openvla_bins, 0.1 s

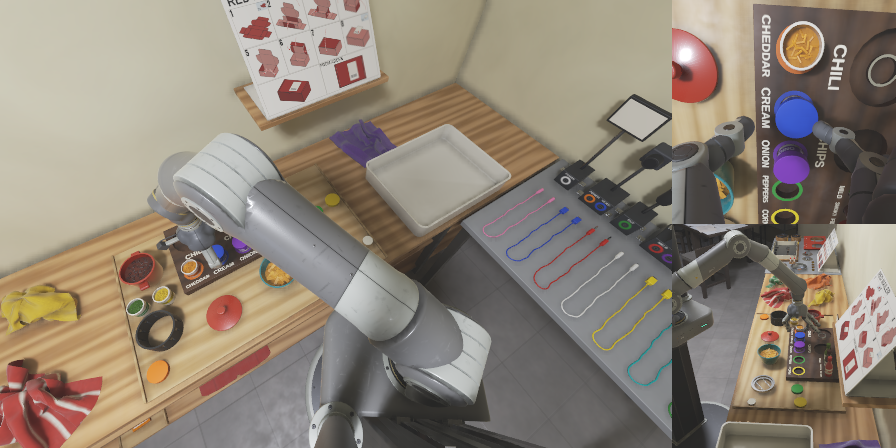R -397 89 886, -5 53 85, -53 -73 43, 67, tips 0 -46 176, 30 124 157, 0 44 178, -30 122 160. Base. Camera 923, 0 -51 -86

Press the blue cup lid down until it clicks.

131 134 128 129 131 127 113 128 128 128 128 128 128 128 128 128 128 128 128 128 128 128
